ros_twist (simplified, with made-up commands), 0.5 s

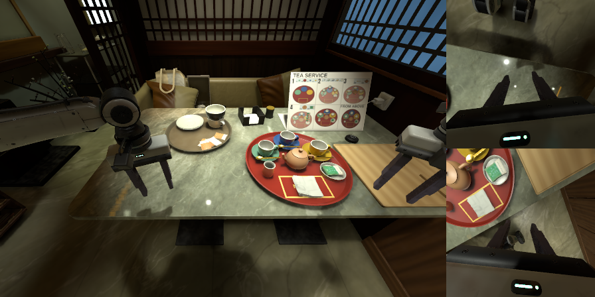R 388 -448 160, 0 0 -100, -62 -79 0, 56. L 444 188 112, 0 -1 -100, -33 94 -1, 63. Base. Camera 154 -2 515, 75 -1 -66, -2 -100 0

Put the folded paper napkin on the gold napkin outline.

finished: true
